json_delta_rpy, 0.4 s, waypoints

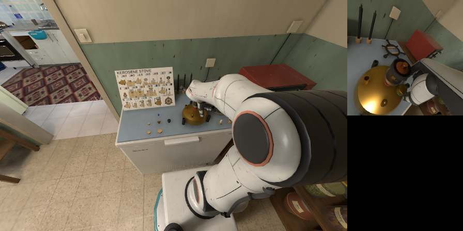R 509 -124 119, -1 0 -100, 53 -85 0, 4, tips 4 48 177, 39 85 179, 10 63 99, -14 59 88, -31 58 80. Base. Head -8 50. Camera 17 145 708, 64 -9 -77, -14 -99 0

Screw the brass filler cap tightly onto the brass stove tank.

{"arm": {"position": {"x": -0.3, "y": 0.0, "z": -0.3}, "rotation": {"roll": 0.0, "pitch": 0.1, "yaw": -0.1}, "grip": 0.07, "thumb": {"thumb_x": -1.1, "thumb_y": -5.7, "thumb_z": -0.2}, "index": {"index_x": 0.0, "index_y": 4.6, "index_z": -0.2}, "middle": {"middle_x": 0.0, "middle_y": -0.1, "middle_z": -0.8}, "ring": {"ring_x": -0.2, "ring_y": 0.5, "ring_z": -0.8}, "little": {"little_x": 0.4, "little_y": 0.0, "little_z": 0.2}}, "base": {"forward": 0.0, "left": 0.2, "turn_left": 0.0}}
